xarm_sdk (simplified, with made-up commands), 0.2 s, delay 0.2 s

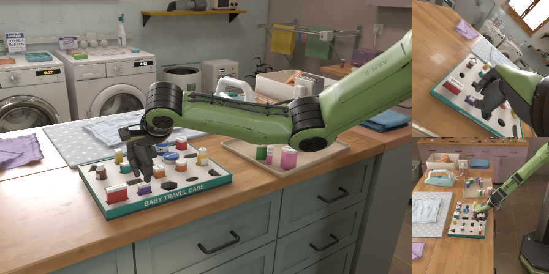R 508 -537 73, -6 -4 -100, 28 -96 2, 18, tips 14 30 124, 23 63 125, 6 63 125, -11 42 59. Base. Camera 593 182 467, -28 -88 -39, -95 30 2
arm.set_servo_cartesian([508.4, -537.2, 72.7, 178.7, 3.8, 15.9])
arm.set_gripper_position(160)
arm.move_thumb(14.2, 30.2, 123.7)
arm.move_index(23.4, 63.2, 124.6)
arm.move_middle(6.1, 63.4, 124.7)
arm.move_ring(-10.7, 41.7, 58.5)
base.move(0.0, 0.0, 0.0)

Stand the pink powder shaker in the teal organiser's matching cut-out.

arm.set_servo_cartesian([489.6, -521.7, 95.4, 171.7, -7.3, 12.1])
arm.set_gripper_position(405)
arm.move_thumb(15.2, 16.2, 124.7)
arm.move_index(23.4, 77.2, 125.6)
arm.move_middle(6.1, 77.4, 125.7)
arm.move_ring(-9.5, 40.0, 65.9)
